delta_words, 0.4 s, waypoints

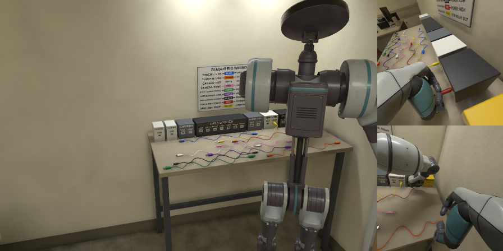R 871 601 1654, -24 97 9, 33 0 94, 7, tips 24 38 133, 26 78 135, 8 54 92. L 729 776 2022, 12 95 30, 95 -19 23, 0, tips 24 -47 133, 27 -69 135, 9 -54 84. Base. Camera 817, -1 36 93, 100 2 0

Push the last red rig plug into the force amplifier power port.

R down 1 tipaway 0 open 1t500499501i500501500m500500500 L left 2 away 2 tipaway 0 open 11t500512501i499488500m499500509 B500500500
